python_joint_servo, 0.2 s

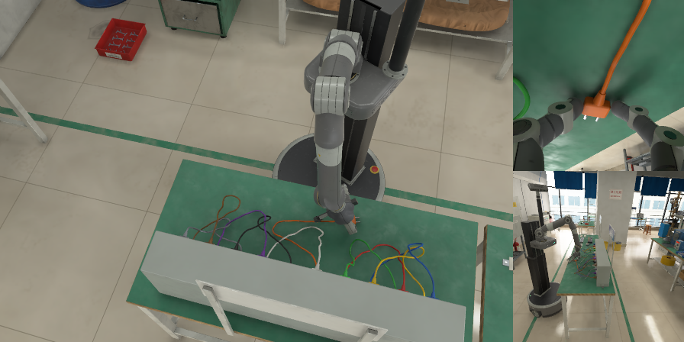R joints -25 57 8 112 -140 -28 -50, 366 302 805, -30 21 -93, -57 -82 0, 35, tips 0 -32 176, 30 125 157, 0 27 178, -30 125 157. Torso joints 877. Base. Camera 1091 554 2471, -35 -35 -87, -64 77 -5
arm.servo_j([-0.439, 1.002, 0.132, 1.952, -2.438, -0.489, -0.877])
arm.gripper.move(0.035)
arm.move_thumb(0.000, -0.032, 0.176)
arm.move_index(0.030, 0.125, 0.157)
arm.move_middle(0.000, 0.027, 0.178)
arm.move_ring(-0.030, 0.125, 0.157)
torso.move(0.877)
base.move(0.000, 0.000, 0.000)

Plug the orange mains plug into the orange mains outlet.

arm.servo_j([-0.445, 1.005, 0.127, 1.949, -2.439, -0.496, -0.869])
arm.gripper.move(0.017)
arm.move_thumb(0.000, -0.019, 0.172)
arm.move_index(0.030, 0.123, 0.159)
arm.move_middle(0.000, 0.007, 0.171)
arm.move_ring(-0.030, 0.123, 0.159)
